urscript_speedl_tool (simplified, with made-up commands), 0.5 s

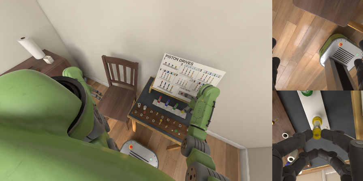R 401 716 295, 0 100 0, 69 0 72, 9, tips 19 -13 146, 18 12 145, -18 5 145, -18 -5 145. L -339 650 365, 0 100 0, 100 0 4, 126, tips 18 74 147, 18 -74 147, -18 -74 147, -18 74 147. Base. Camera 835, 0 84 55, 100 0 0

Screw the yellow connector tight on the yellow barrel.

right: speedl(in_tool([0.002, -0.012, -0.004, 0.00, 0.00, 0.71]), a=5)
right: rq_move(235)
right: set_thumb([0.000, -0.036, 0.016])
right: set_index([0.000, 0.050, 0.023])
right: set_middle([0.000, 0.049, 0.027])
right: set_ring([0.000, -0.049, 0.027])
left: speedl(in_tool([0.000, 0.000, 0.000, 0.00, 0.00, 0.00]), a=5)
left: rq_move(0)
left: set_thumb([0.000, 0.000, 0.000])
left: set_index([0.000, 0.000, 0.000])
left: set_middle([0.000, 0.000, 0.000])
left: set_ring([0.000, 0.000, 0.000])
set_base([0.000, 0.000, 0.000])
